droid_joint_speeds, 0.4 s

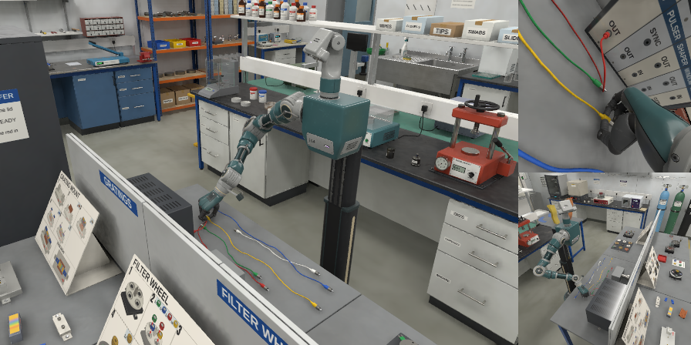R joints -14 59 -25 111 2 -51 52, 397 -348 -3, 1 -26 -96, 100 -2 2, 0, tips 17 37 105, 19 57 107, 7 43 64, -10 41 57, -21 40 52. Torso joints 845. Base. Camera 1210 961 946, -59 -69 -42, -77 64 1

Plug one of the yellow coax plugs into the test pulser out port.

[-0.06, 0.32, -0.11, 0.09, 0.12, 0.52, -0.30, 1.00, -0.002, -0.018, 0.015, -0.003, 0.015, 0.013, 0.000, 0.005, -0.007, 0.000, 0.003, -0.003, -0.001, 0.002, -0.002, 0.000, 0.000, 0.000, 0.000]
